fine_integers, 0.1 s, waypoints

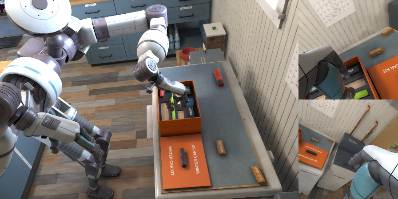R 425 -502 418, 0 -1 -100, 100 0 0, 119, tips 21 -14 152, 30 130 154, 6 130 155. L 667 -57 161, 4 -7 -100, -96 -29 -2, 16, tips 21 -33 153, 23 -83 155, 9 -55 93. Base. Camera 801 -865 1018, -22 69 -69, 97 19 -13
42533,-50215,41824,22149,22163,-66,11900,2128,-1360,15190,2994,12960,15360,575,13027,15451,66725,-5701,16087,24886,-18549,1153,1570,2114,-3283,15335,2277,-8323,15476,899,-5463,9318,0,0,0

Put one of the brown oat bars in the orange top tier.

42614,-50302,41760,22212,22217,6,11900,2124,-1353,15192,2996,12954,15362,572,13023,15453,73491,-9458,16384,25087,-18760,730,1521,2131,-3273,15338,2331,-8243,15477,895,-5391,9269,-26,-23,-8
